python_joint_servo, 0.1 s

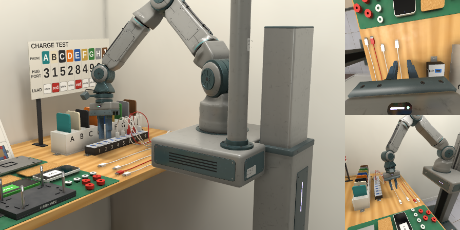R joints 21 47 32 107 -21 42 -70, 521 60 98, -15 15 -98, 99 3 -15, 25. Torso joints 587. Base. Camera -658 1197 503, 59 -78 -20, -79 -61 0
arm.servo_j([0.374, 0.817, 0.565, 1.868, -0.372, 0.726, -1.227])
arm.gripper.move(0.025)
torso.move(0.587)
base.move(0.000, 0.000, 0.000)

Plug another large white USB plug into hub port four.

arm.servo_j([0.506, 0.872, 0.686, 1.998, -0.305, 0.491, -1.313])
